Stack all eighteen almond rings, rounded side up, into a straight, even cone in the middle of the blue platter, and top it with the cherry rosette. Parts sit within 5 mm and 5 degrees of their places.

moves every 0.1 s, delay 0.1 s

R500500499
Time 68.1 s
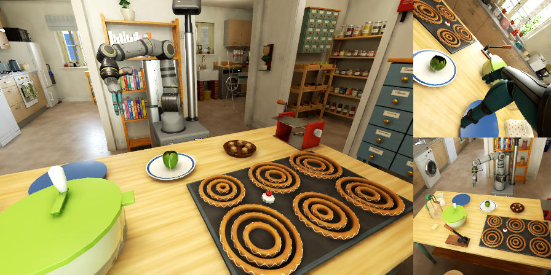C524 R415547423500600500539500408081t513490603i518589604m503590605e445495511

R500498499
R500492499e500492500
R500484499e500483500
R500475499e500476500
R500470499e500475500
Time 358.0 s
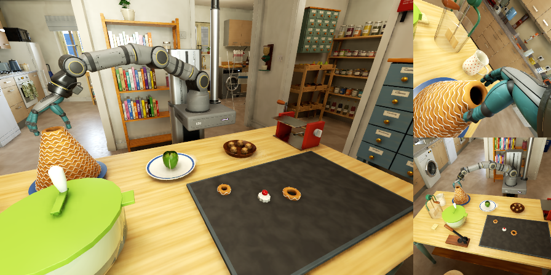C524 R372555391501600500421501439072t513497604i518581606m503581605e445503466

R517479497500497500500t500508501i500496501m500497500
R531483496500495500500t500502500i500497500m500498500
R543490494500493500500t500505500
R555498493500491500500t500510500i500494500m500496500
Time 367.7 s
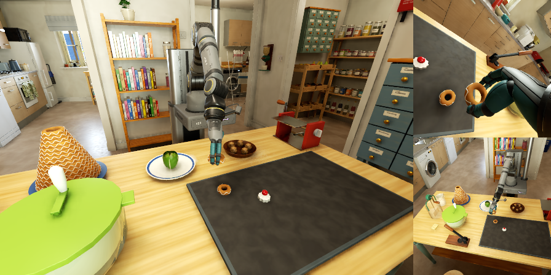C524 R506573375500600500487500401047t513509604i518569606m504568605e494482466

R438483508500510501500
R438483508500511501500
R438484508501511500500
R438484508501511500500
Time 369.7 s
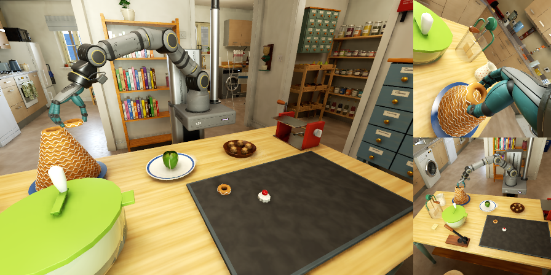C524 R390547389501600501428501430047t513509604i518569606m504568605e454489470

R460502505499507501500
R472504503499505501500
R482504502
R491503501
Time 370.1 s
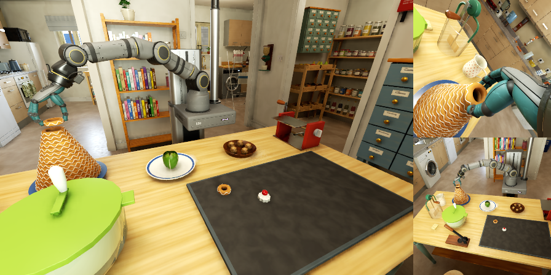C524 R374547391501600500422501438047t513509604i518569606m504568605e446500467

hold
R500500500
hold
hold
hold
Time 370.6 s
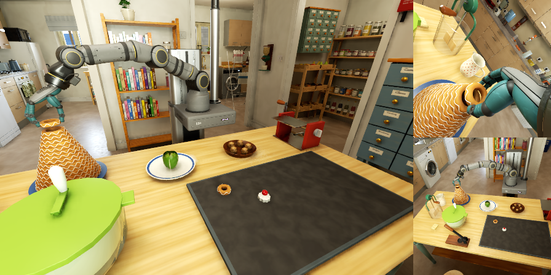C524 R372548392500600500421500438047t513509604i518569606m504568605e445502466

hold
hold
R502500499
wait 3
R501501499
R501503499
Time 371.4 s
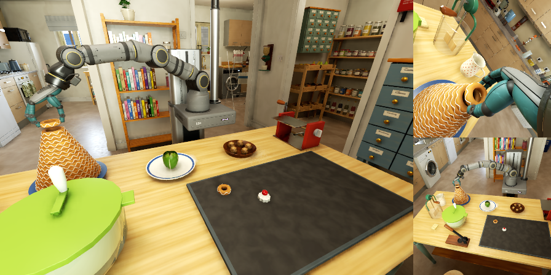C524 R372548391500600500421500438047t513509604i518569606m504568605e445502466

R501506499
R501508499
R501507499
R501505500
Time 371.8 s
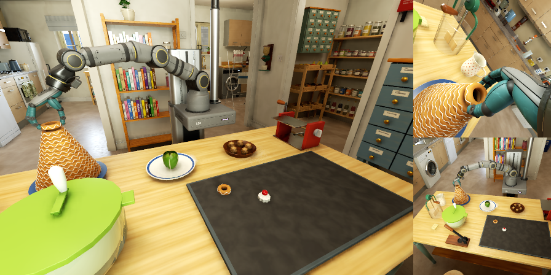C524 R372551391500600500421500438047t513509604i518569606m504568605e445502466

hold
R501501500t501513499i500491499m499496500
Rt500504500i500497500m500499500
Rt500499500i500501500m500501500
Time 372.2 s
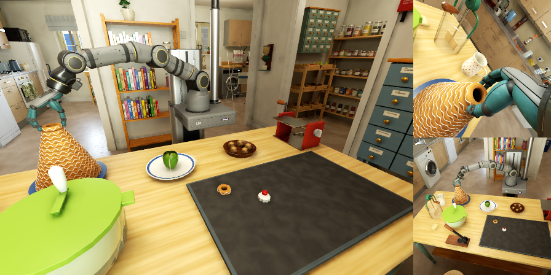C524 R372552391500600500421500438047t513509605i518569606m503569605e445502466

Rt500499500i500501500m501501500
Rt500499500i500502500m500502500
Rt500498500i500502500m500503500
Rt500495500i500506500m500506500
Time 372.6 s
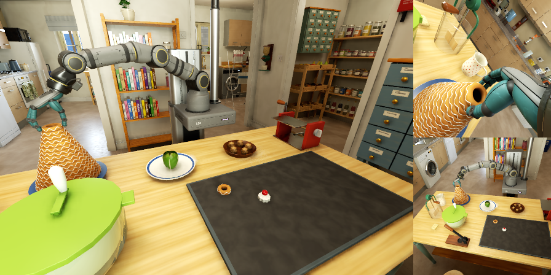C524 R372552391500600500421500438051t512507605i518571606m503570605e446502466

Rt500494500m500506500
Rt500496500
hold
hold
hold
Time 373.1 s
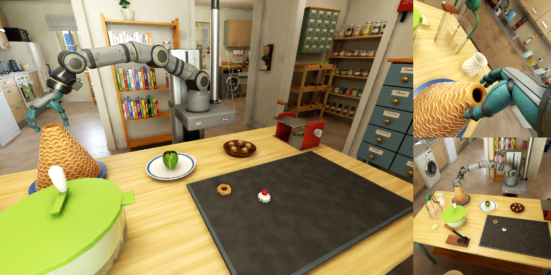C524 R372552391500600500421500438063t512501605i518577606m503577605e446502466

R501495500
R502490499t500502500i500498500m500497500
R508482498500498500500t500504500i500496500m500496500
R515479497500495500500t500501500i499500500m500499500
R529483496500490500500t500506500i499497500m500498500
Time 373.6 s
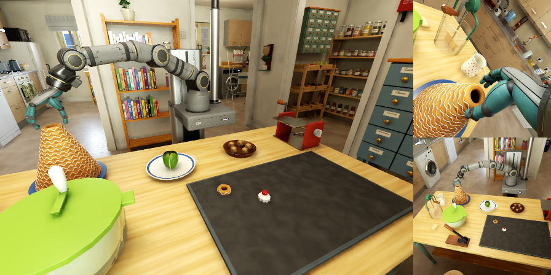C524 R373549391500600500422500438059t512503605i518575606m503575605e446501466

R541492494500486500500t500501500i500499500
R553501493500482500500t500503500i500498500
R559508492500480499500t501509500i500494500m500496500
R562512491501480499500t500502500i500499500m500499500
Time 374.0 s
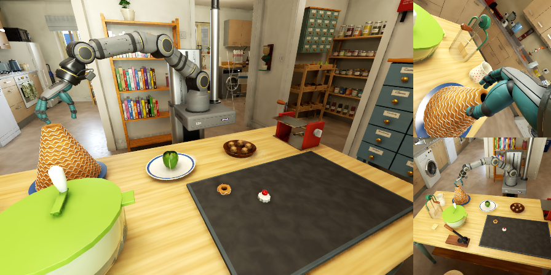C524 R386545389500600500432500427055t513506605i518573606m503573605e452491471

R562514491501480499500t500498500i500501500
R562516491500479500500m500502500
R562517491500479500500m500501500
R562517491500479499500
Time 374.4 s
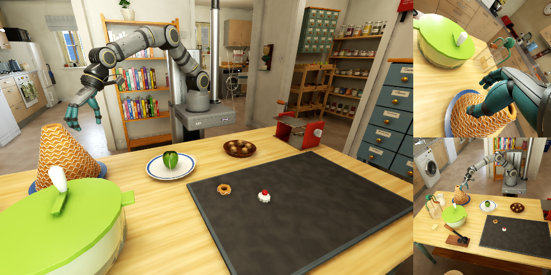C524 R408550386500600500453500412052t513507605i518572606m503572605e458483475

R561518491500479499500
R560519491500479499500e500498503
R560519491500480500500e499500500
R560519491500480500500
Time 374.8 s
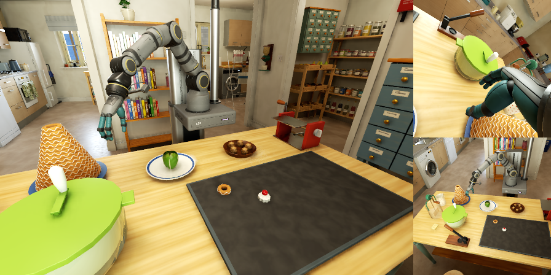C524 R430557384500600500478500402054t513506605i518573606m503572605e460480477

R560520491500480500500
R560522492501480499500
R560522491501480499500
R559523491500480499500
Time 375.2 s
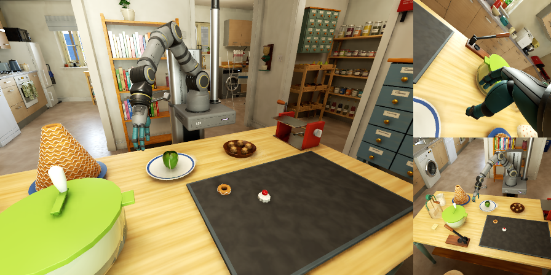C524 R452564381499600500503500400054t513506605i518573606m503572605e460481475

R559523491500480500500
R559524492500480500500
R559524492500480500500
R558525492500480499500
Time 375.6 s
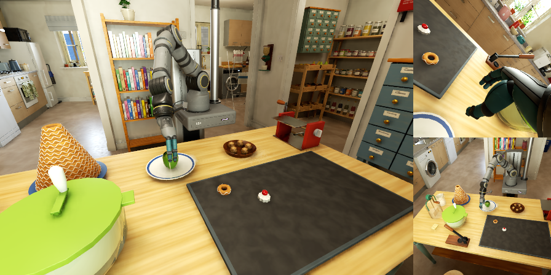C524 R471571378500600501524501403054t513506605i518573606m503572605e461485469

R558525491500480499500
R558526491500480499500
R556526492499481500500
R550525493499484500500
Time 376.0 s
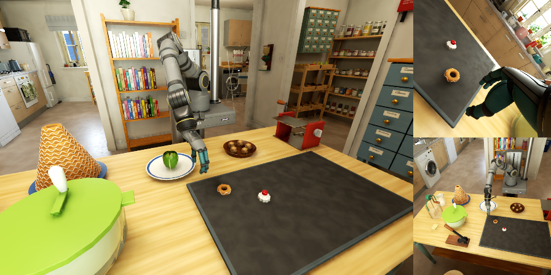C524 R495582375500600501551501414054t513506605i518573606m503572605e462493460

R541523494499486500500
R529519496500490500500
R518514497500494500500
R509508499
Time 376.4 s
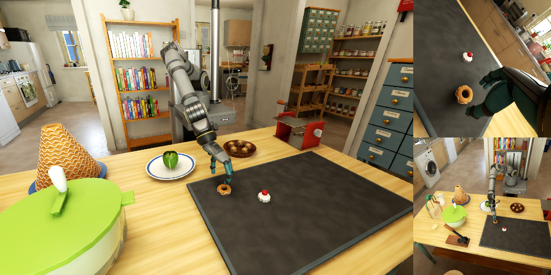C524 R510591373499600500566501425054t513506605i518573606m503572605e466502452

hold
hold
hold
hold
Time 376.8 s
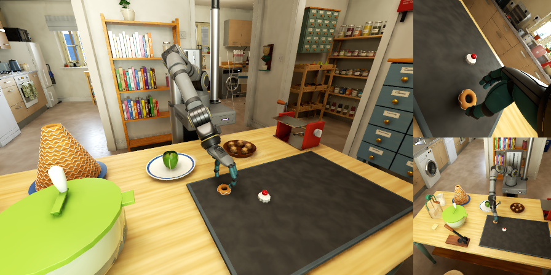C524 R513593373499600500567501426054t513506605i518573606m503572605e467504451

hold
R499499500
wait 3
R500509500500499499500
R500518500
R500523500
R500520500499499500500
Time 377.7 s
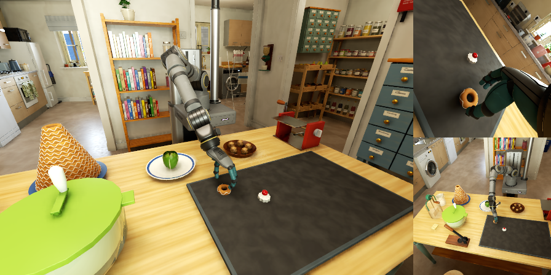C524 R513595373500600500568500427054t513506605i518573606m503572605e466506450

R500515500
R500510500
R500507500
R500504500
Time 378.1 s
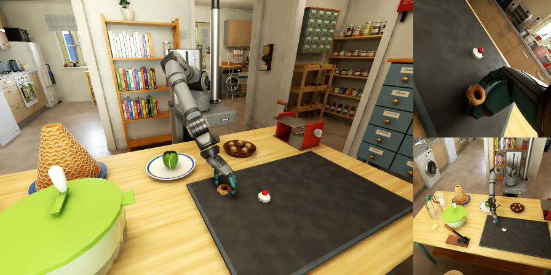C524 R513601373500600500569500427054t513506605i518573606m503572605e466510449

hold
hold
Rt500505500i500496500m500495500
hold
hold
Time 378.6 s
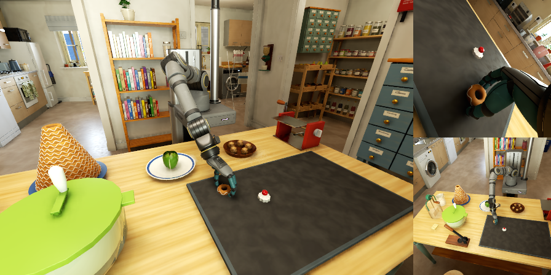C524 R513602373500600499568499427052t513506605i518571606m503571605e466510449

Ri500496500m500495500
Rt500504500i500496500m500495500
Rt500504500i500496500m500495500
Rt500505500i500495500m500495500
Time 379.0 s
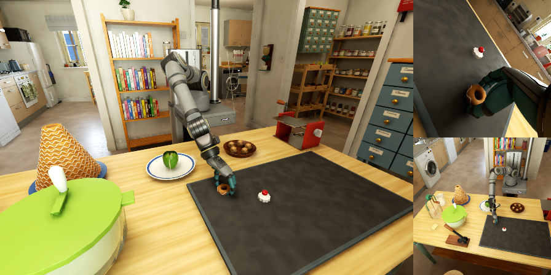C524 R513602373500600499568499427046t513508605i518569606m503565605e466510449

Rm500495500
Ri500495500m500495500
Rt500499500i500495500m500501500
Ri500494500m500501500
Ri500493500
hold
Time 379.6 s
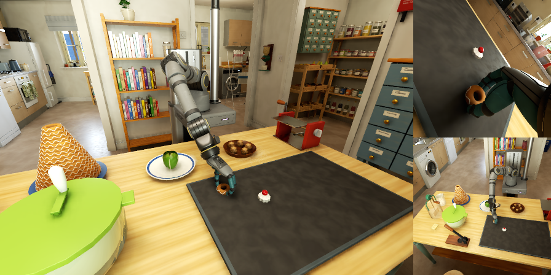C524 R513602373501600499568499427042t513509605i518564606m503562605e466511449

Ri500492499
Rt500504500i500495499m500498500
Rt501511499i500492498m500496499
Rt501518498i500489497m500495498
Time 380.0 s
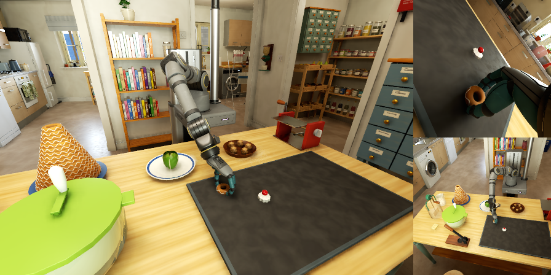C524 R513602373501600499568499427041t512508605i518561606m503562605e466511449

Rt501519497i500488497m500495498
R500502500t501519497i499488497m500495499
Ri499488497
hold
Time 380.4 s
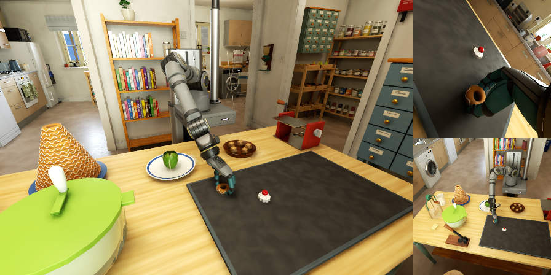C524 R513602373500600499568499427037t512510604i518560605m503560605e466510449

Rt502518498
hold
hold
R499497500
R498492500501501500500
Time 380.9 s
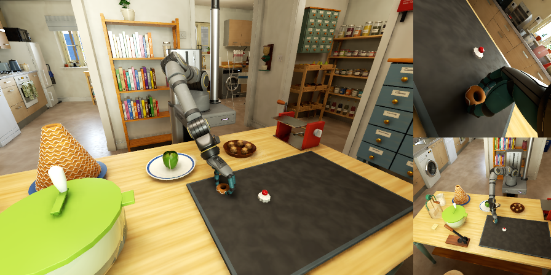C524 R513602373500600499568499427037t512510604i518560605m503559605e466511449

R496483500
R493477501500503500500
R484474502500505500500
R475473504500509500500
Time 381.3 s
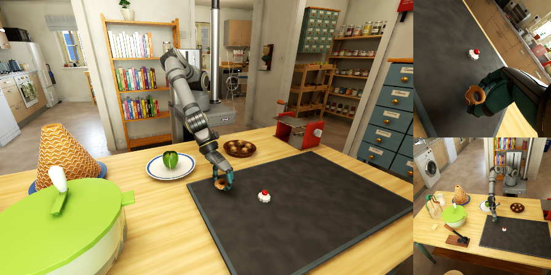C524 R511596373500600500567500426037t512510605i518560605m503559605e466507450

R463473506501513500500
R455473507500515500500
R448473507500517500500
R445472507500519500500
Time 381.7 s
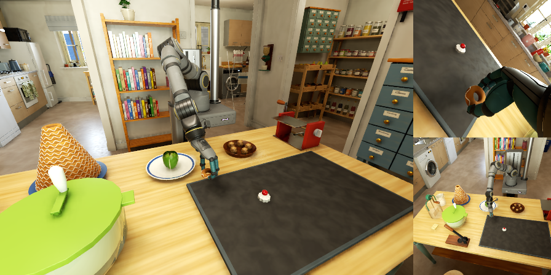C524 R497586375500600500554500416037t512510605i518560605m503559605e462498457

R444472508501519500500
R444472508501519500500
R443473508501519500500
R443473508500520501500
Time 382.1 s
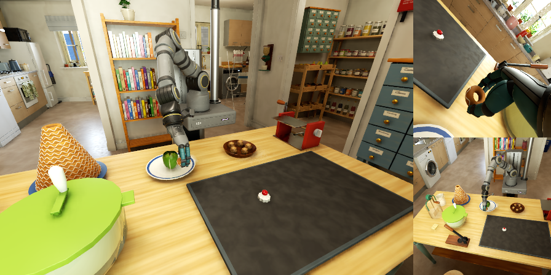C524 R480578377501600500535500407037t512510605i518560605m503559605e459489466

R443475508500520501500
R443475508500520500500
R442476508501519500500
R442476508501519500500
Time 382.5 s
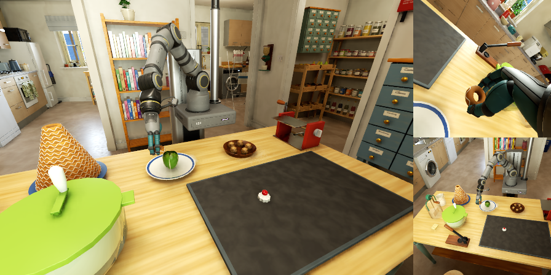C524 R456567380501600500508500400037t512510605i518560605m503559605e459483474

R442476508501520501500
R442477508500520500500t503519497
R442477508500520501500
R442478508500520500500
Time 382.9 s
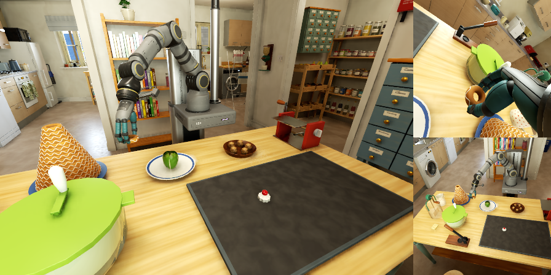C524 R435559383501600500484500401037t513510605i518560605m503559605e460481477

R442479508500520501500
R441480508500520500500
R441481509500521501500
R440481508500521501500
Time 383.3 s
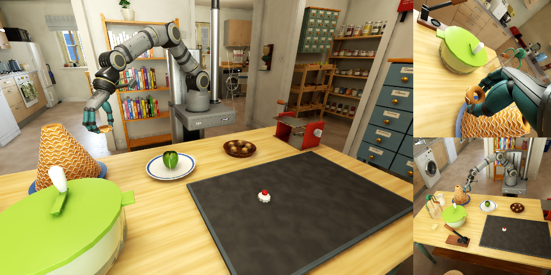C524 R414551386501600500459501409037t513510605i518560605m503559605e458481477

R441482508500521501500
R441483508500520500500
R443487508500520500500
R446492508500519501500
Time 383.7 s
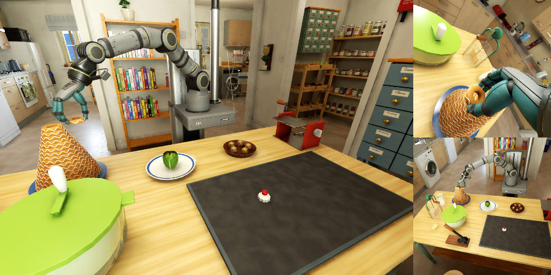C524 R392545389501600500437501422037t513510605i518560605m503559605e454487473

R453498506500516501500t501518497
R462502505500513501500
R473504503500509501500
R483505502500506501500
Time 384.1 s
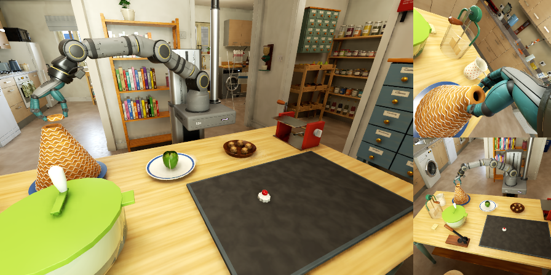C524 R375544391501600500423501436037t513510604i518560605m503559605e448497467

R492503501500503501500
hold
R500500500
hold
hold
